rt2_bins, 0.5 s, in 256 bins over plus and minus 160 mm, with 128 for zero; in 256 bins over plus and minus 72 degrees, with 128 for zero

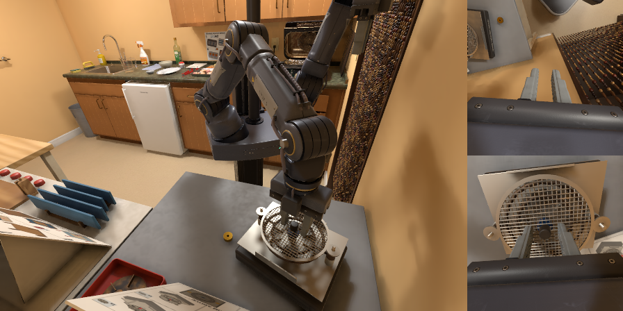R 605 -105 133, 0 0 -100, 80 61 0, 38. L 362 160 442, 0 0 -100, -61 79 0, 20. Base. Camera 884 -286 539, -82 15 -56, 22 97 -6

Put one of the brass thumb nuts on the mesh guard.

0 74 152 147 128 128 128 166 128 128 128 128 128 128 210 128 128 128
